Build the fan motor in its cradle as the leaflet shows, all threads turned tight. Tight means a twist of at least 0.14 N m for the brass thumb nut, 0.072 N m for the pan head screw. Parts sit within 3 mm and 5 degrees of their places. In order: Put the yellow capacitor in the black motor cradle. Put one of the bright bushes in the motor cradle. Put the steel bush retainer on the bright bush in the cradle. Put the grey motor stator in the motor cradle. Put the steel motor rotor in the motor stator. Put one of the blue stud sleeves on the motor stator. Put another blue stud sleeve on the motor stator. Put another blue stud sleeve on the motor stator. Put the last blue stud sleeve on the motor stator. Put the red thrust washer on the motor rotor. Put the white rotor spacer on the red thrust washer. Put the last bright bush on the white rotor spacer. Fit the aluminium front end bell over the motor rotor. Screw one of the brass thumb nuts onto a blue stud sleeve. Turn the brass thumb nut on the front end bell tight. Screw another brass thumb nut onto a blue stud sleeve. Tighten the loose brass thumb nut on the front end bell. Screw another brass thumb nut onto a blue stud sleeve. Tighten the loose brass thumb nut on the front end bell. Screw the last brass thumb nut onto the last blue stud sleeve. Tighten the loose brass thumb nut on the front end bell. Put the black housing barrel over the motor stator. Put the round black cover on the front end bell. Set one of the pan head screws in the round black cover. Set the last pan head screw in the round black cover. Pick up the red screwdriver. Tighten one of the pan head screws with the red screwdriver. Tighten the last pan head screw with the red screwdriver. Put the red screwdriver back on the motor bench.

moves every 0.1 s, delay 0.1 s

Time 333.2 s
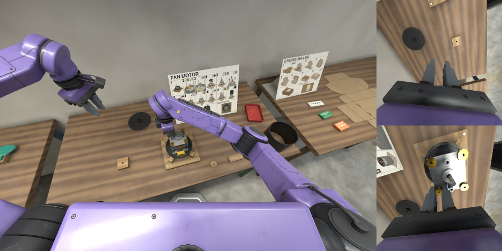C558 R476637328500600500517500402017e553604301 L412598331501600500474500403023e373541257 E500557

R501501499499566500500
R501501499499564500500
R500501500500548500500
R500500500
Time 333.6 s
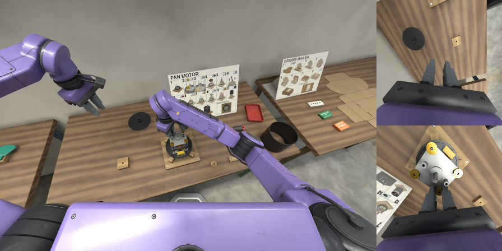C558 R477638328500600500453500412018e551608298 L412598331501600500474500403023e373541257 E500557

hold
hold
hold
hold
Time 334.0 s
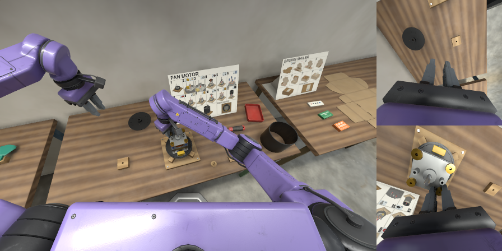C558 R476638328500600500433500426017e550610297 L412598331501600500474500403023e373541257 E500557

R500500500500501500510
R500500500500501500506
R500498500
R501486500
